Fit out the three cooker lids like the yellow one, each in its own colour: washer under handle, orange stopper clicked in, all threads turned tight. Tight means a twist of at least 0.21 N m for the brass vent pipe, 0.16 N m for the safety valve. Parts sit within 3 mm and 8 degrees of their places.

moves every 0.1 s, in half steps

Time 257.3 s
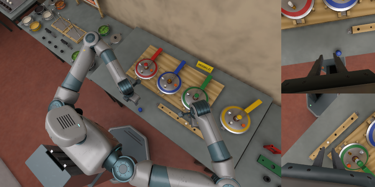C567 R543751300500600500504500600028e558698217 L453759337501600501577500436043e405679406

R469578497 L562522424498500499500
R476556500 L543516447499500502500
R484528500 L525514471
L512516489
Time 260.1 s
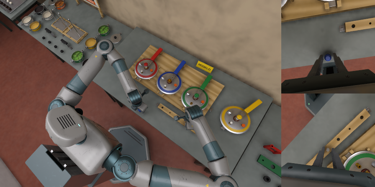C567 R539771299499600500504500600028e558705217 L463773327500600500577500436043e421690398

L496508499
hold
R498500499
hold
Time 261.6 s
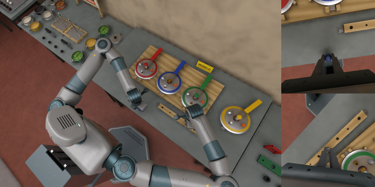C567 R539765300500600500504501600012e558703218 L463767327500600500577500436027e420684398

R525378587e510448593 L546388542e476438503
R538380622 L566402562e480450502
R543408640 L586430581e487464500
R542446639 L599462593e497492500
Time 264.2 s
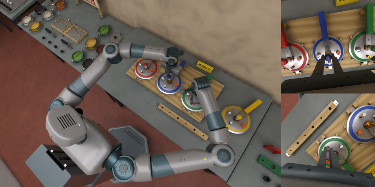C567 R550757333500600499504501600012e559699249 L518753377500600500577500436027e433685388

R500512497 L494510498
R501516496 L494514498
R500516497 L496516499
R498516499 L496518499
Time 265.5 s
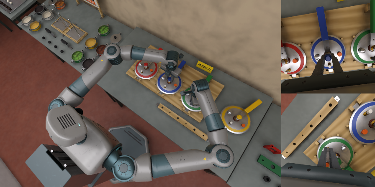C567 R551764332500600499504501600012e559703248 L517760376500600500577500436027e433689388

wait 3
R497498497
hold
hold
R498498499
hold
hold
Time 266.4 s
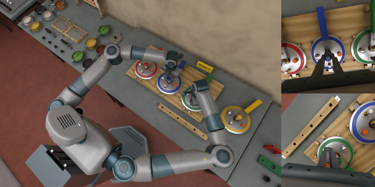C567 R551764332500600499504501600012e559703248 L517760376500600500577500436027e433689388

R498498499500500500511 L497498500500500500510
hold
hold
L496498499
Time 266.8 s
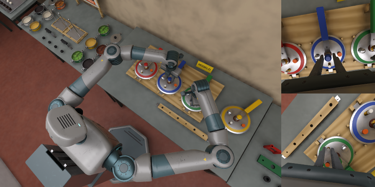C567 R551764332500600499504501600023e559703248 L518760377499600500577500436037e433689388

R497482500 L496482499
R497454500 L496454499
R490422494 L487422502
R480396480 L471396507
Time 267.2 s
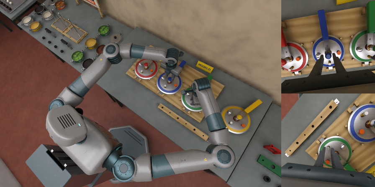C567 R551757332500600499504501600023e559700248 L517753377500600500577500436037e433686388

R460388458500500500540 L443394514e450436528
R439392432500500500540 L412412522
R425414415500500500540e502460439 L382440533
R421448408500500500537 L358468539
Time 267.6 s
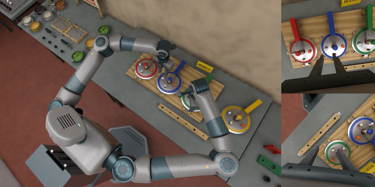C567 R542741321500600500504500600092e559693242 L503740381500600500577500436037e422677395

R431476417 L343484542500500500540
R444492436 L336496544500500500540
R463498457 L343498542499500502540
L357500538499500502529
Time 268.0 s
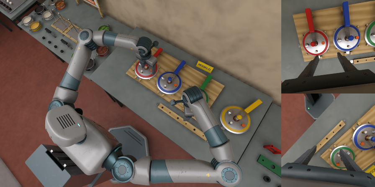C567 R534739312500600500504500600100e559691233 L479738387501600501577500436094e398676408

L383500532e393502535
R495500496 L412500522
L444500513
L469500505
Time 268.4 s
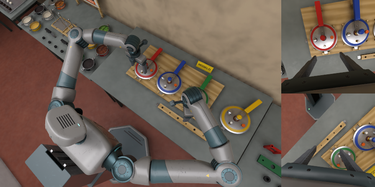C567 R533739311500600500504500600100e559692233 L465739391501600500577500436100e383676413

hold
hold
hold
hold
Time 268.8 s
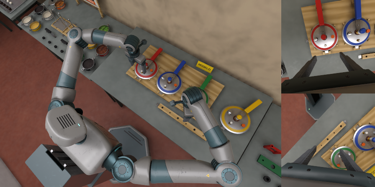C567 R533739311500600500504500600100e559692233 L464739391500600500577500436100e382676413

hold
R496498499
hold
hold
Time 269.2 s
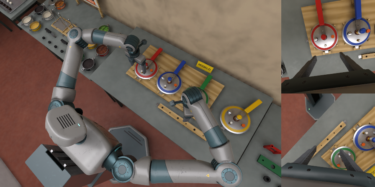C567 R533739311500600500504500600100e559692233 L464739391500600500577500436100e382676413

hold
hold
hold
hold
hold
hold
hold
R497496500
done
